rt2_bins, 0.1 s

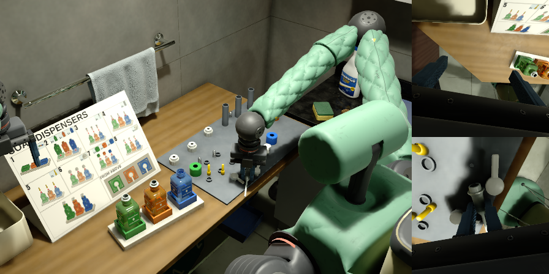R 487 -95 847, 3 -4 -100, -72 -69 1, 17. L 598 557 1137, 0 0 -100, 0 -100 0, 110. Camera -268 643 1776, 64 -48 -59, -60 -80 -1

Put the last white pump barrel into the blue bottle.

0 131 126 138 128 128 125 227 128 128 128 128 128 128 0
